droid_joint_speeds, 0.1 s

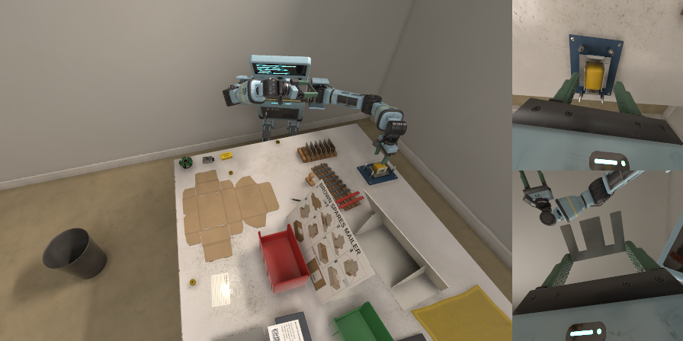R joints 149 4 -72 60 -18 62 -51, 459 164 471, -39 90 -18, -92 -40 1, 96. L joints 144 64 -95 61 92 -104 -77, 547 582 133, -2 -1 -100, -96 -28 2, 64. Torso joints 263. Base. Camera 1555 86 1107, -65 -12 -75, -15 99 -3

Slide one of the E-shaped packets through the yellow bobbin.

[-0.03, 0.01, -0.01, 0.01, 0.00, -0.01, -0.01, 0.25, -0.16, -0.14, 0.02, 0.65, 0.18, 0.06, -0.24, 0.05, 0.009, 0.000, 0.000, 0.00]
